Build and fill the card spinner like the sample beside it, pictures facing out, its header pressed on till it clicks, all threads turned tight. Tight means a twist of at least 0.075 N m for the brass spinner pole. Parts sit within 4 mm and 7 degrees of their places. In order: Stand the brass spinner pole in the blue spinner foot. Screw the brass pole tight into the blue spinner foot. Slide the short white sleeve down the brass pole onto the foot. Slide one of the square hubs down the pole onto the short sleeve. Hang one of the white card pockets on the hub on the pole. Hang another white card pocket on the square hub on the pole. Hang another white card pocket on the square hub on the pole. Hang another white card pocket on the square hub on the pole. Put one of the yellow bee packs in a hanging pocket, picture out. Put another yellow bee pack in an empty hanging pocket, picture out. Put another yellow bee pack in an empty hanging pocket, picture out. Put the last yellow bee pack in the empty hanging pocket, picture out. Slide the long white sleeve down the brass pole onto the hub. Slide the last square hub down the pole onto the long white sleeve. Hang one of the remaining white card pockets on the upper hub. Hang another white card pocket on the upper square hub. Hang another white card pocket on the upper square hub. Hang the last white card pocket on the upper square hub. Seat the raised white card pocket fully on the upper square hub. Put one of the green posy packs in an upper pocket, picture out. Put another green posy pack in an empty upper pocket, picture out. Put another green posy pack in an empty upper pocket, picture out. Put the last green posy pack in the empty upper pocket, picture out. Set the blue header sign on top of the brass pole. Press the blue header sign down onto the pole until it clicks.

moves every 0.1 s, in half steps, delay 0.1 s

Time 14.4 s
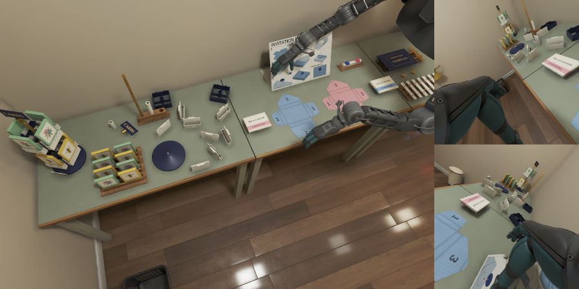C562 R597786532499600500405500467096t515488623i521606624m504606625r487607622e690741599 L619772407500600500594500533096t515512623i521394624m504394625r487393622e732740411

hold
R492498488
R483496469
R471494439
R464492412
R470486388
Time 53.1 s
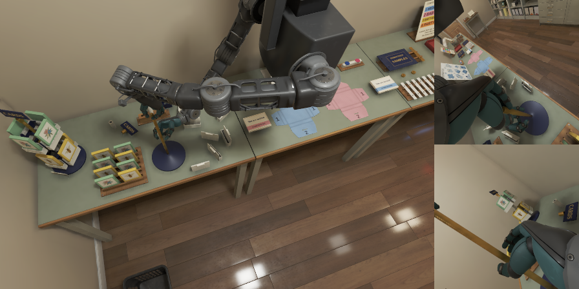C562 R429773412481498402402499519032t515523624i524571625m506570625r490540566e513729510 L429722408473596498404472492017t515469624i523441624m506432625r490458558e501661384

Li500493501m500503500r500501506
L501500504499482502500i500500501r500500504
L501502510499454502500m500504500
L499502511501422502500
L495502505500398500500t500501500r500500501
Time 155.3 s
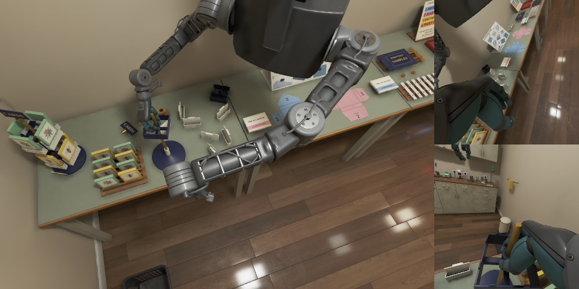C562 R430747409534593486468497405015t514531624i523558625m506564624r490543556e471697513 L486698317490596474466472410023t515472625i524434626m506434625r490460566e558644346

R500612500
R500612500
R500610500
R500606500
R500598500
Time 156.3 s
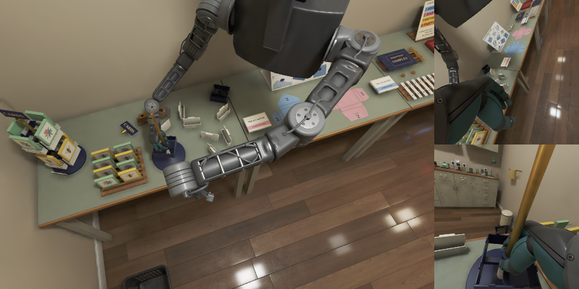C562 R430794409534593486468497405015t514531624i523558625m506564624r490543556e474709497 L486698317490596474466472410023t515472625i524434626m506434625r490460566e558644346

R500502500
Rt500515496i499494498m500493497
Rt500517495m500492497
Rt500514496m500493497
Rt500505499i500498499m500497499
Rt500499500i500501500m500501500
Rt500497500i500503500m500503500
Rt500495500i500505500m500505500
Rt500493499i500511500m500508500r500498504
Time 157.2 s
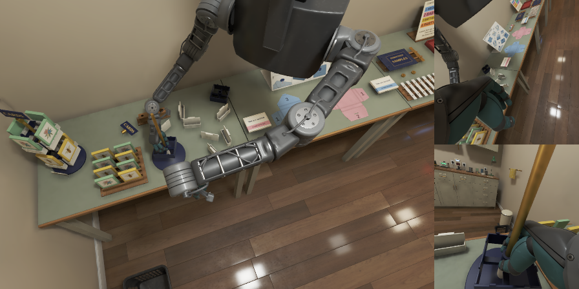C562 R430795409534593486468498405019t514528625i524560625m506566624r490543556e475709497 L486698317490596474466472410023t515472625i524434626m506434625r490460566e558644346

Rt500496500m500505501r500499505
Rm501500501r500500506
R498498501r500499506
R492482502t501500500m500499500
R485462506r500499503
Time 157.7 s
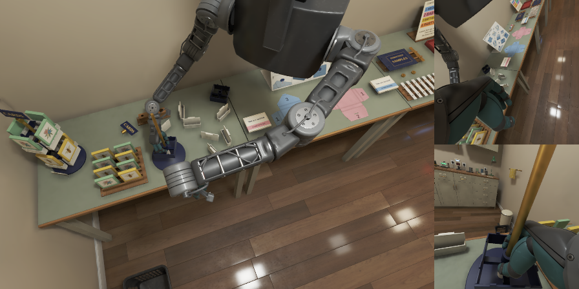C562 R430795409534593486468497405032t514523624i524570625m506570625r490541563e475709496 L486698317490596474466472410023t515472625i524434626m506434625r490460566e558644346

R472440512500498500500
R461426515502498499500r500500501
R435422522504498499500
R415428529508496498500
R403446539510494499500
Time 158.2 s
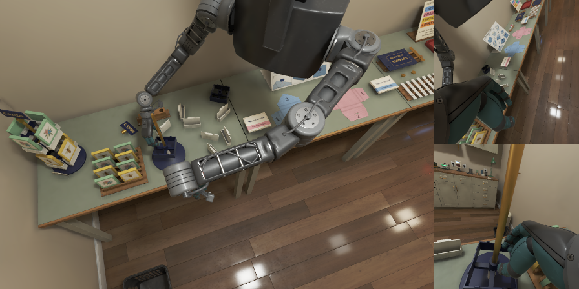C562 R422780412534593488469499405033t515523624i524570625m506571625r490540566e469704502 L486698317490596474466472410023t515472625i524434626m506434625r490460566e558644346

R404466545512494499500
R433492551512494499500
R467508555510494499500
R523522554508494500500
R572528551506494500500
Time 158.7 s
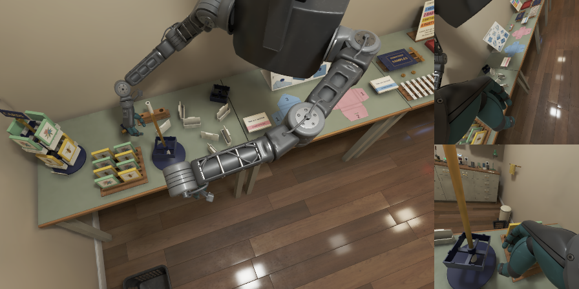C562 R402773424535594498474508404033t515523624i524570625m506571625r490540566e456697501 L486698317490596474466472410023t515472625i524434626m506434625r490460566e558644346

R607528542502496499500
R620524532498496501500
R624520522496498501500
R627518517494498502500
R628518515
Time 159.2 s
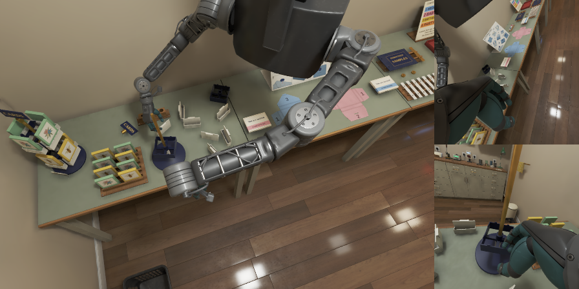C562 R427779434534594500477509403033t515523624i524570625m506571625r490540566e473696515 L486698317490596474466472410023t515472625i524434626m506434625r490460566e558644346

R629520511494498500500
R628522507494500500500
R626526505494500500500
R619534503494500500500
R610542499494500502500
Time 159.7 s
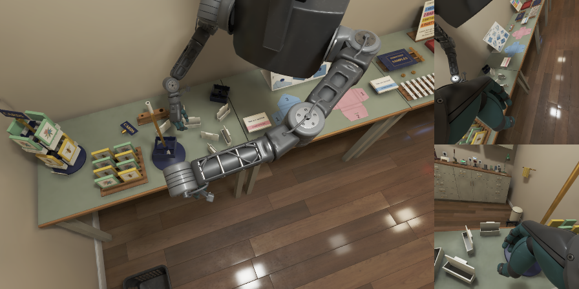C562 R460785437534594496478504403033t515523624i524570625m506571625r490540566e495693524 L486698317490596474466472410023t515472625i524434626m506434625r490460566e558644346

R588548497494502502500
R567548496
R538538496e502508491
R520528497e483504498
R506516500
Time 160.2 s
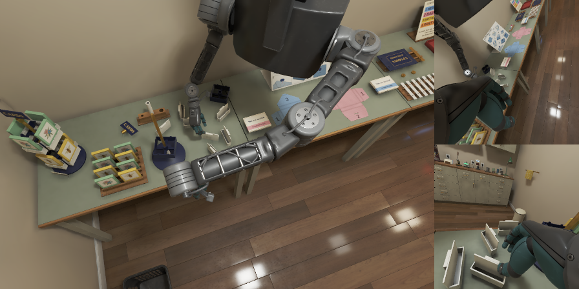C562 R480796437533594492477500403033t515523624i524570625m506571625r490540566e506694523 L486698317490596474466472410023t515472625i524434626m506434625r490460566e558644346

hold
R502502499
hold
hold
hold
R508522498t500505500i500496500m500495500
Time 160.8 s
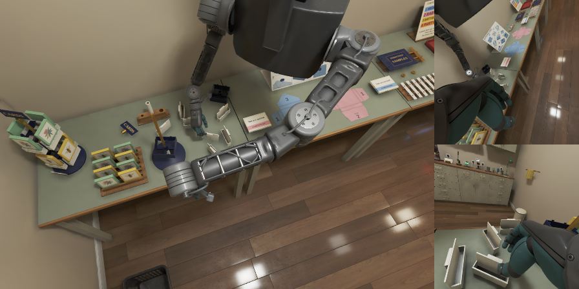C562 R481798437533594493477500403033t515523624i524570625m506571625r490540566e504694522 L486698317490596474466472410023t515472625i524434626m506434625r490460566e558644346

R514544496
R517552493498500501500t500505500i500496500m500495500
R513542494t500504500i500496500m500495500
R510524497t500504500i500496500m500495500
R504508499t500504500i500496500m500495500
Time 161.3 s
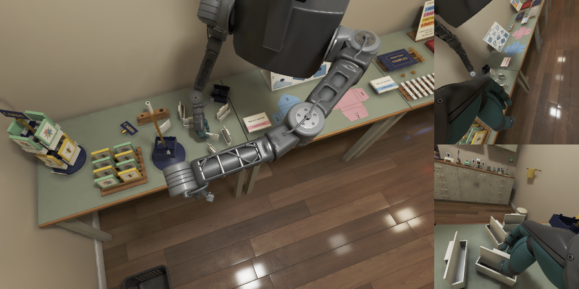C562 R485808436533594492477500403020t515529624i524565625m506563625r490540566e504699518 L486698317490596474466472410023t515472625i524434626m506434625r490460566e558644346

Rt500504500i500496500m500495500
Rt500504500i500496500m500495500
Rt499504500i500496500m500495500
Rt499504500i500496500m500495500
Rt499500500i500496501m500500499
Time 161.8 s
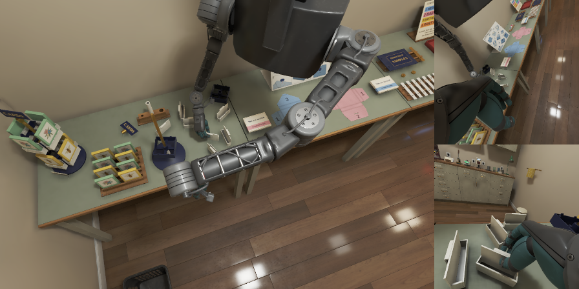C562 R485808436533594492477499403008t515534625i524559625m506557626r490540566e505699517 L486698317490596474466472410023t515472625i524434626m506434625r490460566e558644346

Ri500496500
Rt500500499i500494499m500501499
Rt501508498i499497499m500496499
Rt501514496i498496498m500494498r500500497
Rt502518494i498495497m500492497
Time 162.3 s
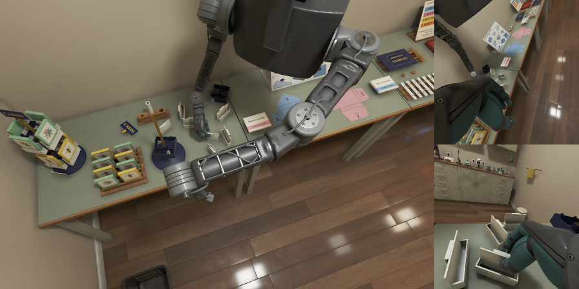C562 R485808436533594492477500403006t515534624i524555626m506556625r490540566e505699517 L486698317490596474466472410023t515472625i524434626m506434625r490460566e558644346

Rt502516495i498494497r500500497
Ri499493497r500500497
hold
Rr500500497
hold
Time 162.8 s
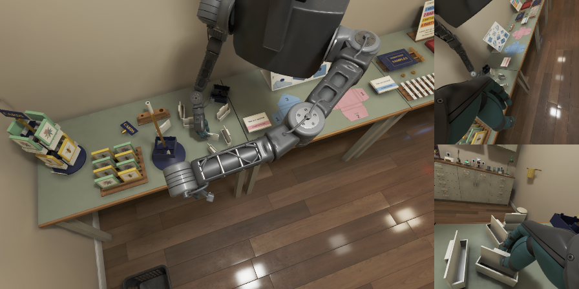C562 R485808436533594492477499403005t515536624i524556625m507556625r490540561e505699517 L486698317490596474466472410023t515472625i524434626m506434625r490460566e558644346

R500498500t501515495i498493498r500501497
R496480499
R484460500
R449442503496500499500r500501498
R415438507494500500500
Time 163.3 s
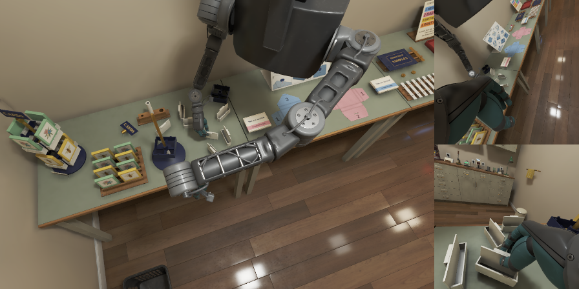C562 R482803436533594492477499403005t515536624i524556626m507556625r490541557e504697519 L486698317490596474466472410023t515472625i524434626m506434625r490460566e558644346

R388438506494496502500
R376444502496492501500
R371452498496490499500
R370458494498488499500
R374462485502486499500
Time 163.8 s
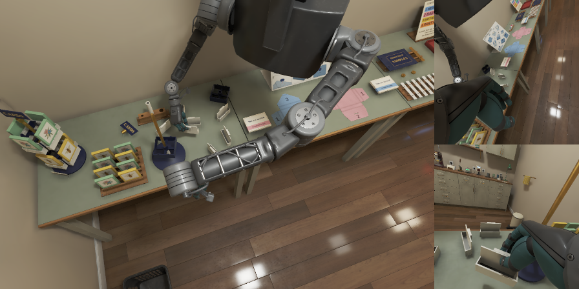C562 R453788436533594489482495402005t515536624i524556626m507556625r490542556e488694522 L486698317490596474466472410023t515472625i524434626m506434625r490460566e558644346

R379466473506482500500
R400482459506482500500
R429498451506484500500m499491496r500501500
R464512460506490500500
R485514475
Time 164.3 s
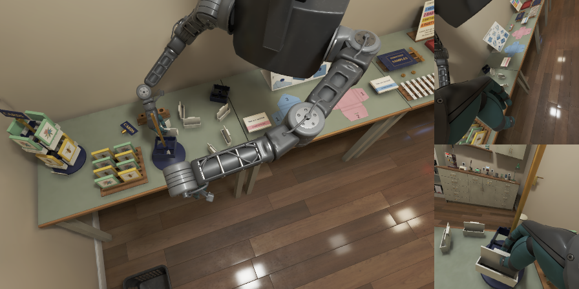C562 R428783427534594498496499400005t515536624i524556626m507556625r490543556e466697511 L486698317490596474466472410023t515472625i524434626m506434625r490460566e558644346

R497514490
R501508496
hold
hold
R500500500
hold
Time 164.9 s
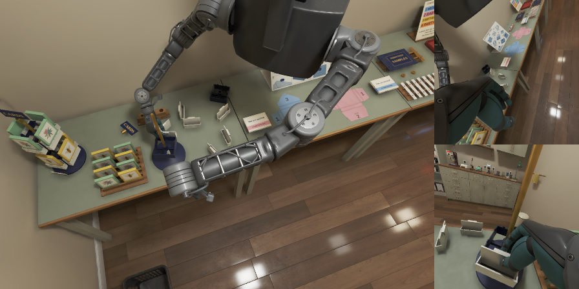C562 R427786425534594499497500400005t515536624i524556626m507555625r490543556e463698506 L486698317490596474466472410023t515472625i524434626m506434625r490460566e558644346

R499500498
R499508490496498501500
R498518484492498502500
R498526486
R500528494
R500528500
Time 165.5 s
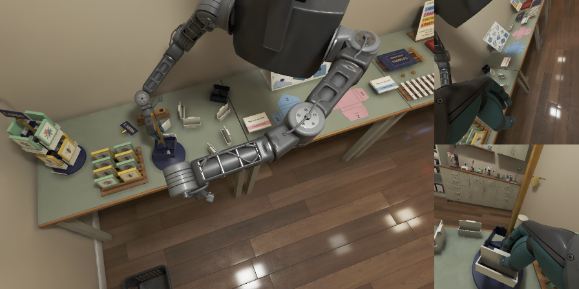C562 R427789422533594496498497400005t515536624i524556626m507555625r490543556e464701503 L486698317490596474466472410023t515472625i524434626m506434625r490460566e558644346

R500524500
R500514500
hold
hold
R500502500t501511497i499496499m499494497
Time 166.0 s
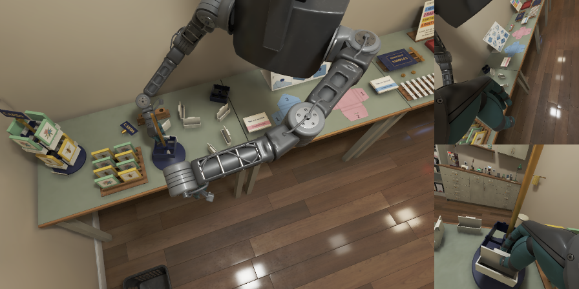C562 R427793422533594496498497400005t515535624i524555625m507555625r490543556e464703500 L486698317490596474466472410023t515472625i524434626m506434625r490460566e558644346

Rt500504499i500499499m500498499
Rt500499500i500501500m500501500
Rt500497500i500504500m500503500
Rt500496500i500505500m500505500
Rt500487499i500514500m500514500r500498504
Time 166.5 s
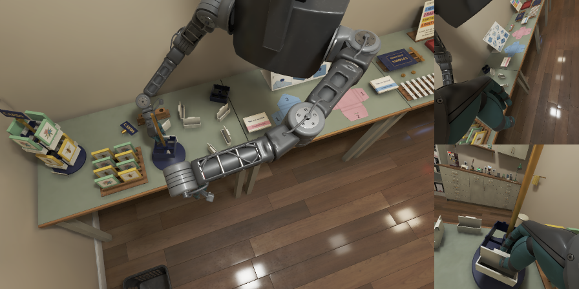C562 R427794422533594496498497400009t515533625i524557625m506557625r490543556e464703500 L486698317490596474466472410023t515472625i524434626m506434625r490460566e558644346

Rt500490499i500512500r500499505
Rt500495500r500499505
Rr500499505
Rr500499505
R498496501r500499504
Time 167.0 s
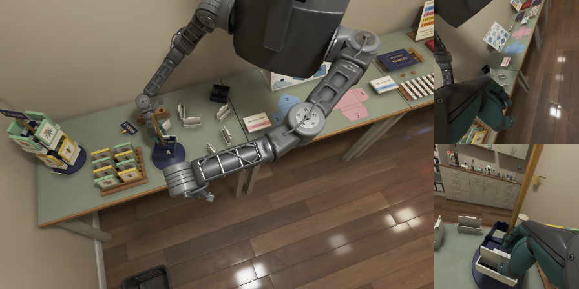C562 R427794422533594496498497400033t515523625i524570625m506570625r490541562e464703500 L486698317490596474466472410023t515472625i524434626m506434625r490460566e558644346

R492478502
R485456506
R484442519498500494500
R493442537499500488500
R515468571499500480500
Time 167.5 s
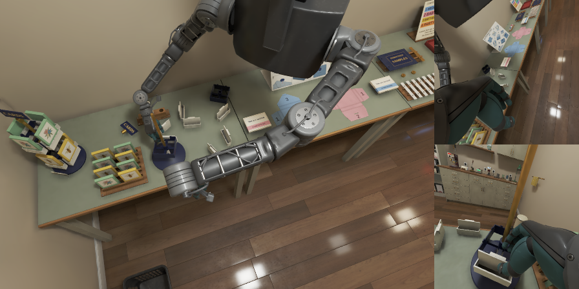C562 R425786424534594496498497400032t515523625i524571625m506571625r490540566e463700504 L486698317490596474466472410023t515472625i524434626m506434625r490460566e558644346

R535500598499498473500
R555528611501496473500
R566540606502492477500
R576546596504486482500
R580550582505484486500
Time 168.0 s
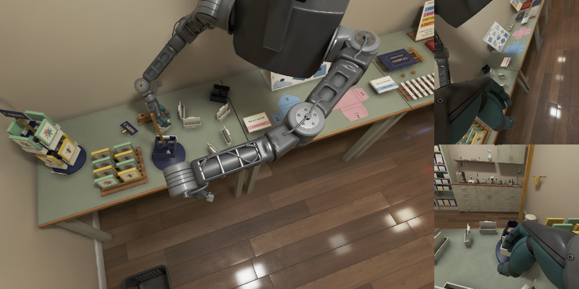C562 R435786447552585497500497400032t515523625i524571625m506571625r490540566e468696512 L486698317490596474466472410023t515472625i524434626m506434625r490460566e558644346

R574550561506486490500
R564548538505490495500
R542536518503494497500
R525526508
R509512502
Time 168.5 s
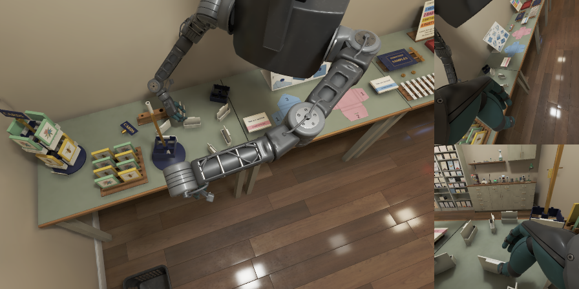C562 R452798461558581506510500400032t515523625i524571625m506571625r490540566e474698514 L486698317490596474466472410023t515472625i524434626m506434625r490460566e558644346

R504506501
hold
hold
hold
R508512498t500506500i500495500m500495500
R518524497
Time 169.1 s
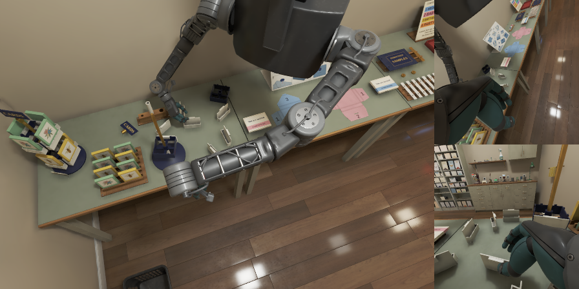C562 R453800462558581506510501401032t515523625i524571625m506571625r490540566e474699513 L486698317490596474466472410023t515472625i524434626m506434625r490460566e558644346

R527534499498500501500t500506500i500495500m500495500
R527538501t500505500i500495500m500495500e506512484
R521532502t500505500i500495500m500495500
R515522500t500505500i500495500m500495500
R509512502t500505500i500494500m500495500
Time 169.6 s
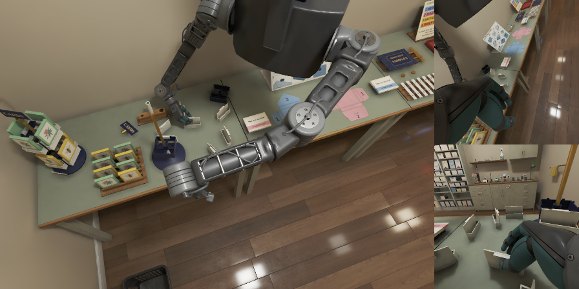C562 R459807462558581506510500401015t515532625i524563626m506562625r490540566e476702509 L486698317490596474466472410023t515472625i524434626m506434625r490460566e558643346

Rt500501500i500494500m500495500
Ri500494500m500495500
Ri500494500m500495500
Ri499499499m500497500
Rt500509498i499497499m500499499r500500501
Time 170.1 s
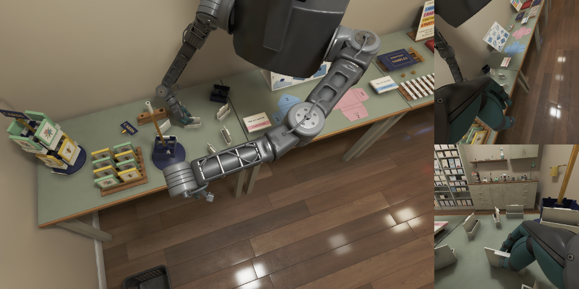C562 R459808462557582506510499401007t515533625i524555626m507555626r490540564e476702509 L486698317490596474466472410023t515472625i524434626m506434625r490460566e558643346

Rt501515496i499496498m499497498r500501499
Rt501519494i499493497m499495497r500500497
R502500501t501517494i498492497r500500497
R500482500r500500497
R493462496r500500497
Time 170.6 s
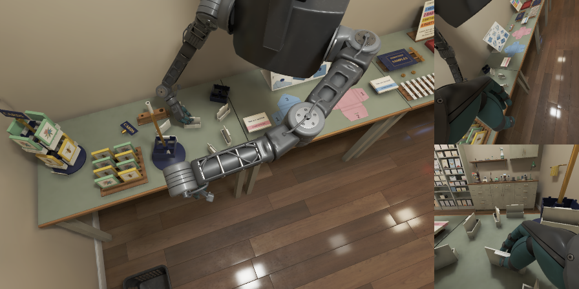C562 R460808462558581506510500401005t515535625i524555626m506555625r490541562e476702509 L486698317490596474466472410023t515472625i524434626m506434625r490460566e558643346

R469440486500498500500t501510497i498494498m500495498
R445426472498498501500r500501497
R425420460496498501500t501512496i499492497m500494497
R417420454496498499500t501513496
R411424447t501515495i498491496m499493496r500501499
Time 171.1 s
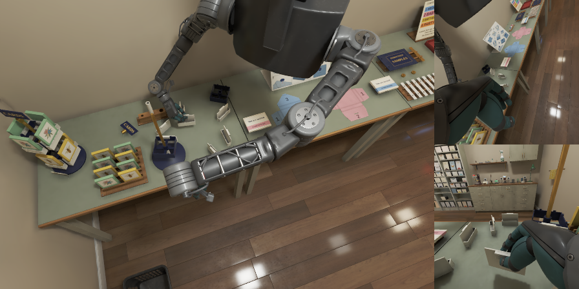C562 R450794457557582506512499401005t515535625i524556626m506556626r490542557e472697514 L486698317490596474466472410023t515472625i524434626m506434625r490460566e558643346

R408428444498498501500i498492497
R410432442496500501500t502515495r500501499
R410434437496500501500m500493497
R411438433
R414440426498500501500e435490445
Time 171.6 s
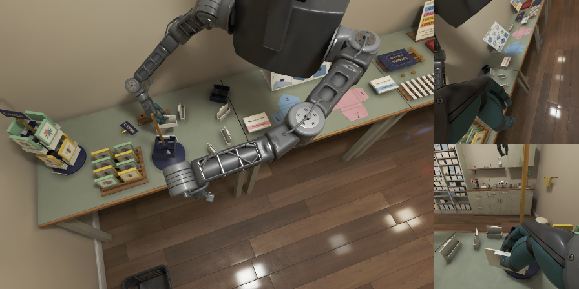C562 R428775442557582504512496401005t515535625i524555626m506556625r490543556e458694507 L486698317490596474466472410023t515472625i524434626m506434625r490460566e558643346

R418444419498502501500t501513496i498493497m500494497
R424450411t501510497i498494498m500495498
R439458398498504501500
R458470389499506502500
R490492387501508502500
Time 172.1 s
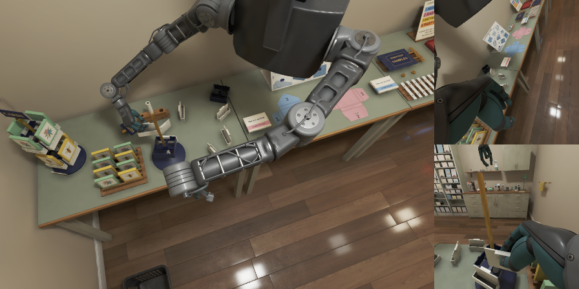C562 R408762420557582502511494401005t515535625i524556626m507556625r490543556e443693490 L486698317490596474466472410023t515472625i524434626m506434625r490460566e558643346

R522514388504510499500
R557538404504512499500t502512496i499493497m499494497
R575556424504512499500t502513496i499492497m499493497
R583574453504510499500t502515495m499492496
R576580475501508498500i498492497
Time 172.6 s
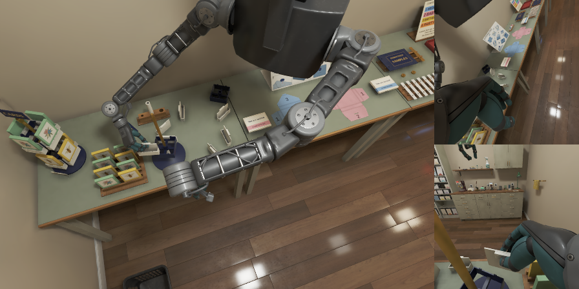C562 R415766394557582499503497400005t515535625i524555626m506556625r490543556e445699476 L486698317490596474466472410023t515472625i524434626m506434625r490460566e558643346

R558578499m500493496
R535566515500502500500t501513496i498493497m500494497
R515546517t501510497i499494498m500495498
R506528513
R502514508
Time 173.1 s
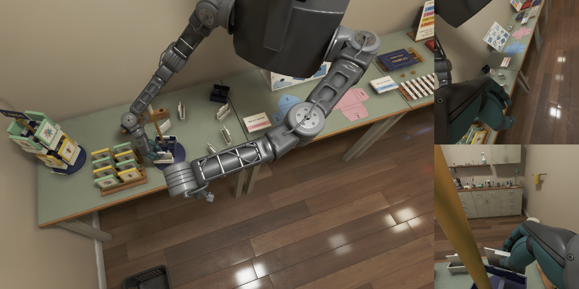C562 R428784393558581498499498400005t515535625i524555625m506556625r490543556e453705475 L486698317490596474466472410023t515472625i524434626m506434625r490460566e558643346

R499506504
hold
hold
hold
R500504506498504501500
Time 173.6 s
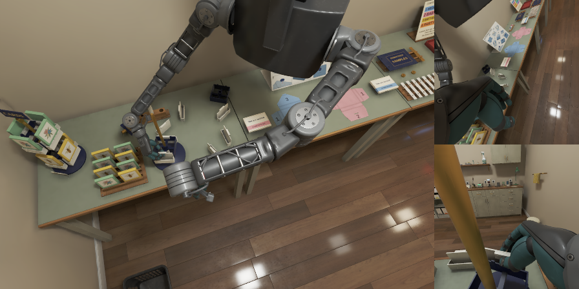C562 R428786394558581498499498400005t515535625i524555626m506556625r490543556e454706474 L486698317490596474466472410023t515472625i524434626m506434625r490460566e558643346

R499508511497508503500
R500516515497508503500
R499518511496506501500
R499522504
R500524500498500501500
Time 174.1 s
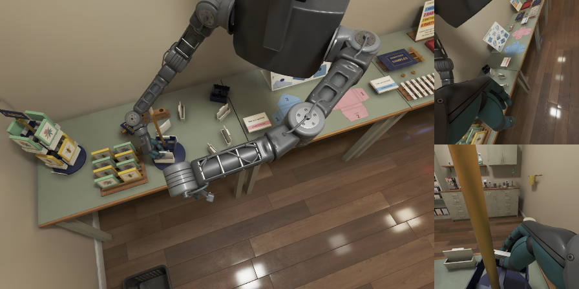C562 R428789397557582493494496400005t515535625i524555626m506556625r490543556e456707476 L486698317490596474466472410023t515472625i524434626m506434625r490460566e558643346

R499524496
R499520496
hold
R500504500
hold
